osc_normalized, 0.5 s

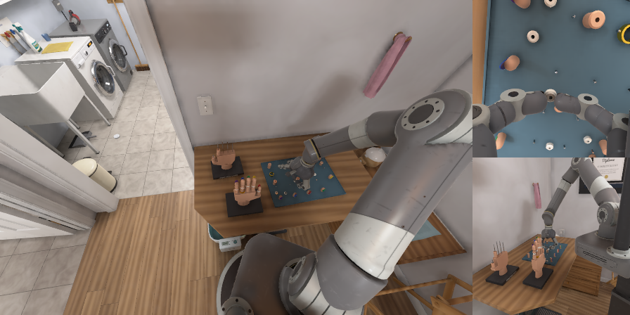R 532 37 65, 2 2 -100, 73 69 3, 7, tips 0 -17 158, 30 109 170, 0 13 160, -30 112 168. Base. Head 20 54. Camera 9 180 879, 55 20 -81, 34 -94 0

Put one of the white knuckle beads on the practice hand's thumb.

[-0.071, 0.595, 0.401, 0.007, 0.004, -0.068, 1.00, 0.000, 0.000, 0.000, 0.000, -0.007, 0.004, 0.000, 0.000, 0.000, 0.000, -0.006, 0.008, 0.000, 0.000, 0.000, 0.000, 0.000]
